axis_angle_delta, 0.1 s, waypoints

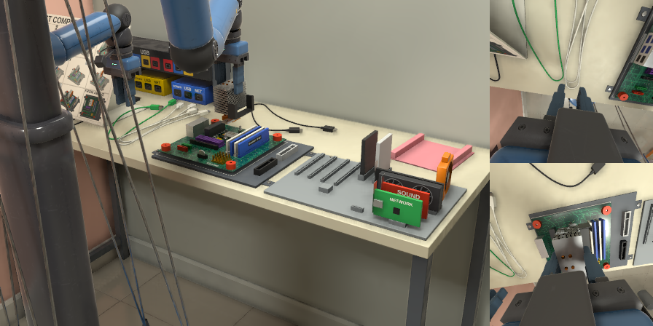R 473 -40 980, 0 0 -100, 0 -100 0, 45. L 349 225 934, 0 0 -100, 0 -100 0, 26. Base. Camera -798 -1001 1489, 74 53 -42, 58 -82 -3

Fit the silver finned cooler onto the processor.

right position: 0.0 0.5 -2.3; rotation: 0.89 -0.42 -0.17 0.3; gripper: 3.4
left position: -0.1 -0.1 0.1; rotation: -0.84 0.54 -0.08 0.5
base: 0.0 0.0 0.0
